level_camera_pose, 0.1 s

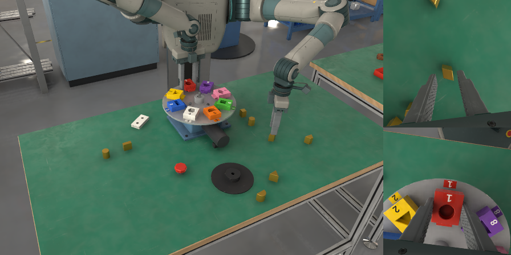R 1 763 1289, 0 100 0, 89 0 45, 48. L 343 835 1085, 0 100 0, -12 0 -99, 38. Base. Camera 1717, 1 61 79, 100 -2 0
R500691572500600500589500545048 L586709521500600500488500401038 B500500500

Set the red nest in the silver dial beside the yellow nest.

R500692572500600500589500546038
